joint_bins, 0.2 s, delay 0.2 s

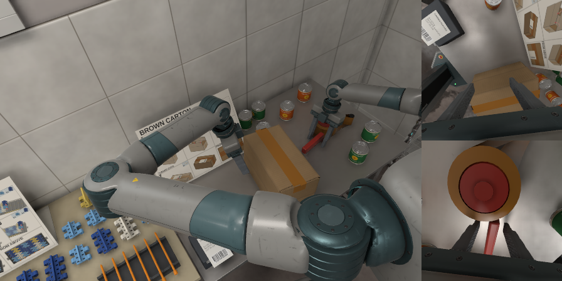R joints 53 26 -70 60 75 -73 -86, 656 -185 17, -11 24 -97, -91 -40 0, 60. L joints 78 56 -90 118 88 -71 -34, 513 227 261, -2 -26 -96, 100 -8 0, 90. Torso joints 871. Base. Camera -62 427 1077, 64 -12 -76, -30 -95 -10

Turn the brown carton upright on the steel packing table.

134 136 131 148 130 117 140 119 128 128 128 128 128 128 128 180 128 128 128 128
